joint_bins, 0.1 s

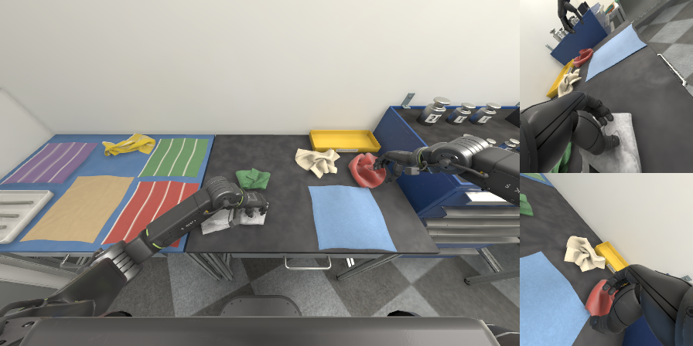R joints 104 85 -116 106 -102 42 -164, 496 -409 953, 0 0 -100, 98 18 0, 44, tips 13 11 104, 18 67 105, 3 68 105, -11 68 102, -23 70 92. L joints 27 29 -51 113 -135 69 172, 415 11 829, 0 0 -100, -42 91 0, 24, tips 13 -21 105, 21 -57 105, 5 -58 105, -8 -34 52, -18 -33 49. Torso joints 730. Base. Head 0 50. Camera 130 -2 1396, 64 0 -77, 0 -100 0

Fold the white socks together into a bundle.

128 128 128 128 128 128 128 141 128 128 128 128 128 128 128 128 128 128 128 128 128 128 128 128 128 128 128 128 128 128 87 128 128 128 128 128 128 128 128 128 128 128 128 128 128 128 128 128 128 128 128 128
